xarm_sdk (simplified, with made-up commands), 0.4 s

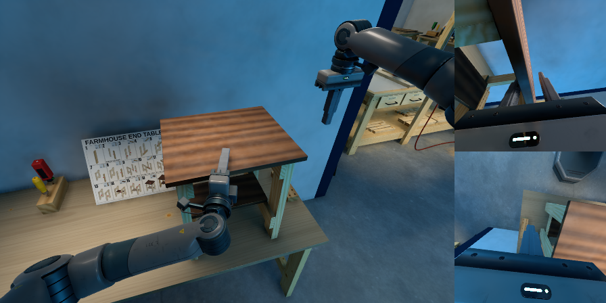R 685 -527 547, 0 0 -100, 0 100 0, 0. L 654 -165 482, 93 -37 0, 0 0 100, 46. Base. Head -16 37. Camera 141 -27 923, 76 -21 -61, -27 -96 0
right.set_servo_cartesian([684.9, -527.1, 547.5, -179.7, 0.0, -179.9])
right.set_gripper_position(0)
left.set_servo_cartesian([654.4, -164.6, 481.8, 89.8, -0.3, 68.5])
left.set_gripper_position(305)
base.move(0.0, 0.0, 0.0)
head.move(-15.6, 37.5)

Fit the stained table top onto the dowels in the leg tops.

right.set_servo_cartesian([684.9, -527.0, 547.8, -179.7, 0.1, -179.9])
left.set_servo_cartesian([569.9, -132.5, 483.2, 90.6, -0.2, 68.3])
base.move(0.0, 0.1, 0.0)
head.move(-15.5, 37.6)
